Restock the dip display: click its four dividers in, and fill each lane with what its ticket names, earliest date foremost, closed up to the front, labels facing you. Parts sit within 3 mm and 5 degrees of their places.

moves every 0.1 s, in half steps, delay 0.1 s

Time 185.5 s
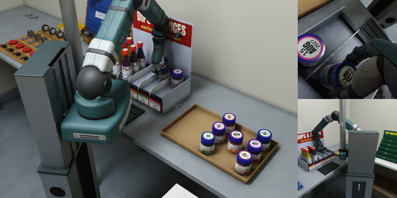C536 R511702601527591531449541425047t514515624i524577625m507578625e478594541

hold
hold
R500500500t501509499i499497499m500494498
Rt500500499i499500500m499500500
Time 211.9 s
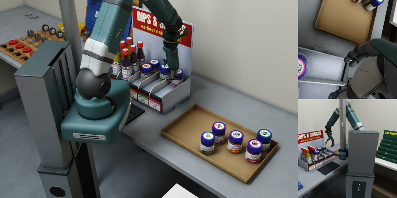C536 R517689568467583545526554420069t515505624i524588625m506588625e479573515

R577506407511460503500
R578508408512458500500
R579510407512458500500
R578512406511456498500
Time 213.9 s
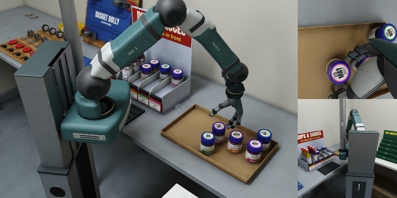C536 R567711506440580503580560496076t515502624i524593626m506593625e513588490

R497558499500500500500
R498542501
R500522500
R500508500
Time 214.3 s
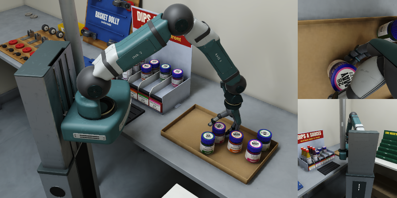C536 R567722506440580503579561496077t515501624i524593625m506593625e519595491

hold
hold
Rt500505500i500495500m500495500
hold
Rt500505500i500495500m500495500
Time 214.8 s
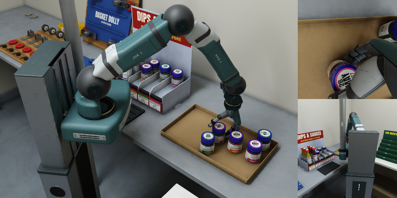C536 R567723506440580503580560496072t515503624i524590625m506591625e519596491

Rt500501500i500495500m501500500
Rt500504500i500498500m500498500
Rt500512500i499496500m500494500
Rt500519499i499493500m500491499
Rt501519499i499491500m500491499
Rt501519499i499489500m500488499
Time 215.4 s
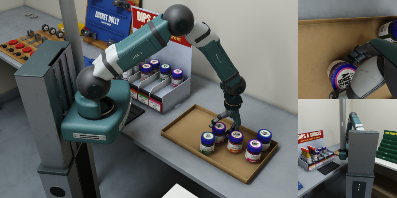C536 R567723506440580503580560496066t515507624i524588625m506589625e519596491

R500498500
R502496499
R504492500
R506484499
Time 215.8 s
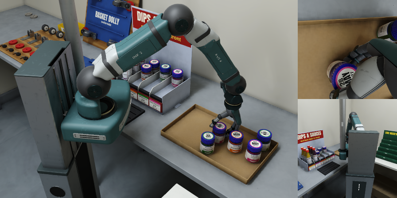C536 R567722506440580503580560496063t515509624i524586626m506587625e519595491

R509476499t501518498i499490499m500489498
R509466499500504500500t501517498i499489499m500489498
R502448503499520503500t500516497i500489499m500488498
R489426513498540504500i500488499m500488498
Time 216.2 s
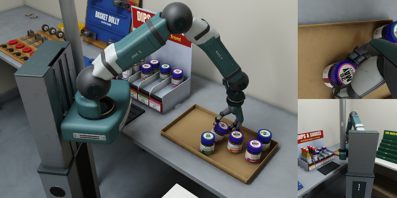C536 R569717506440580504580560495048t516518624i523581625m506581625e517593490

R466418537497560507500t500515498
R445420564495572508500i499490499
R430436582492576507500t502516497i499491499
R424450591492572507500
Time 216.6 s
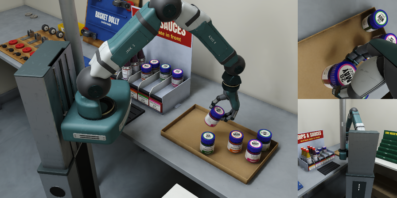C536 R562701514443578526569563463047t515517624i524578625m507580625e507582492

R421462593490568506500
R420470595487566506500
R419476598486564504500
R419480601485562502500
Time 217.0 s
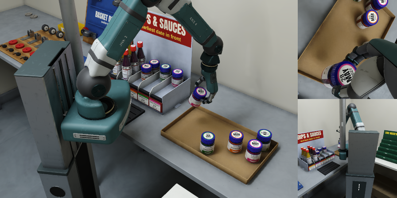C536 R546693535460579547538561430047t516517624i524579625m507580625e494574500

R417484602484560500500
R418486599482558497500
R425490592484552496500
R435492582485546495500
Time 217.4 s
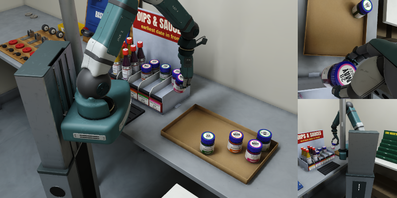C536 R529689558482585550503551414047t516517624i524579625m507580625e484572510

R449496566487536494500
R464498548492526495500
R482498525496514498500
hold
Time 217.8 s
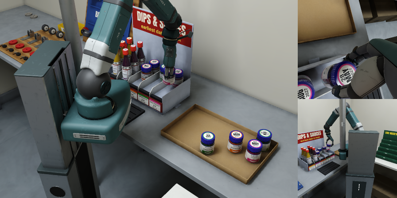C536 R517688573499590544480543412047t516517624i524578625m507580625e479574518

R503500498500502500500
hold
R502498499
hold
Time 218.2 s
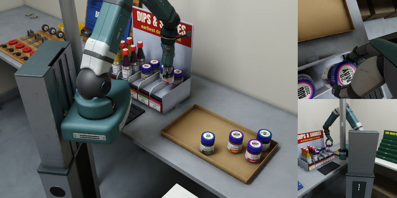C536 R516689573501590544478543412047t516517624i524578625m507580625e478574519

hold
R502498499
R502498499
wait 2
R504516502500496500500
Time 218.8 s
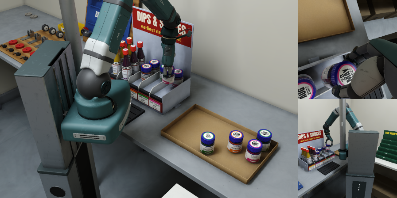C536 R517688573501590544478543412047t516517624i524578625m507580625e479574519

R509532504503494501500
R512538504
R509534504501496502500
R505530504
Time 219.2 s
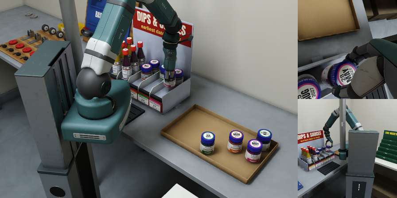C536 R519695574499590545480544412047t516517624i524578625m507580625e481577521

R502530503
R501524502
R501516502
R500510500
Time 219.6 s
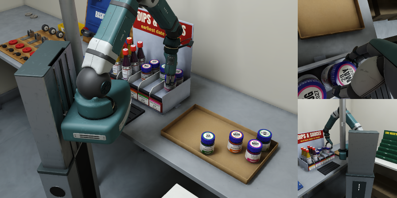C536 R519701575498590544481543412047t516517624i524578625m507580625e483581525

R500506500
hold
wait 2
R499500498t501508499i500496500m500495499
Rt500499500i500499500m500499500
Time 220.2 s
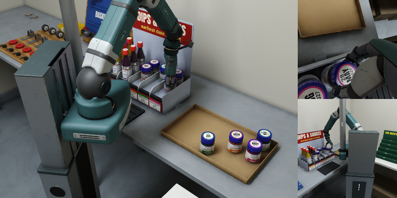C536 R519702575498590544481543412047t516517624i524579625m507580625e484582525

Rt500498500i500502500m500502500
Rt500496500i500504500m500505500
Rt500489500i500511500m500511500
Rt500489500
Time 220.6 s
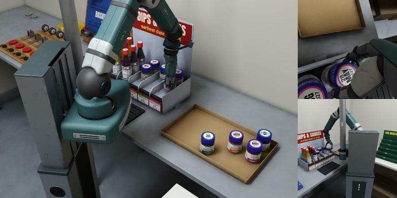C536 R519702575499590545481543412055t516513624i524582626m507583625e484582525

Rt500492500i500506500m500504500
Ri499501500
R500498500t499500500
R501496502t500501500
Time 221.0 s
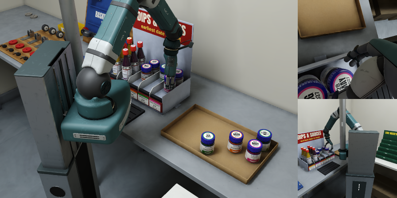C536 R519702575498590545481543412072t515503624i524590626m507590625e484582525

R501492502t500501500
R500486500
R500478500
R499470498
